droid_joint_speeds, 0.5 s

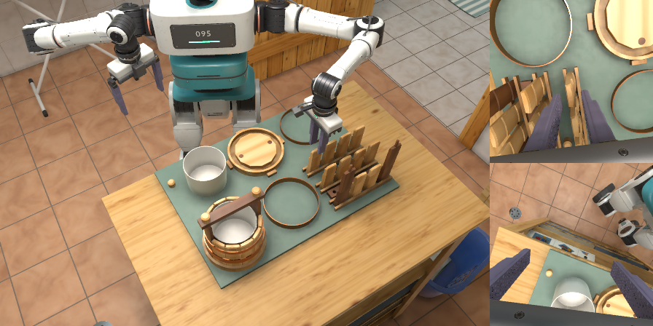R joints 115 49 -81 118 -61 106 31, 340 -190 279, 0 0 -100, -69 73 0, 128. L joints 105 64 -97 101 -82 95 -24, 449 349 158, 0 0 -100, -87 -49 0, 32. Torso joints 385. Base. Camera 1320 127 1282, -58 -1 -81, 2 100 -2

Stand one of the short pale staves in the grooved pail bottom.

[0.00, 0.00, 0.00, 0.00, 0.00, 0.00, 0.00, 0.00, -0.13, 0.03, -0.03, 0.04, -0.08, -0.15, 0.00, 0.75, 0.000, 0.000, 0.000, 0.000]
